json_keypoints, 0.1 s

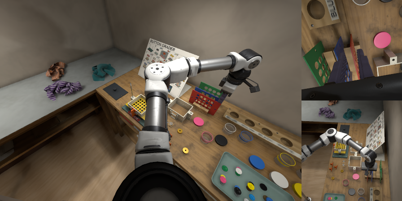R 729 -286 147, 0 0 -100, -84 55 0, 22. Base. Head 10 47. Camera 248 13 593, 67 11 -73, 17 -99 0
{"arm": {"points": [728.8, -286.6, 266.7, 746.5, -297.8, 146.7, 711.3, -274.9, 146.8]}, "base": [0.0, 0.0, 0.000], "head": [0.169, 0.822]}

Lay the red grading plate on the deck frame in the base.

{"arm": {"points": [728.7, -285.6, 247.8, 746.4, -296.9, 127.8, 711.2, -273.9, 127.9]}, "head": [0.172, 0.821]}
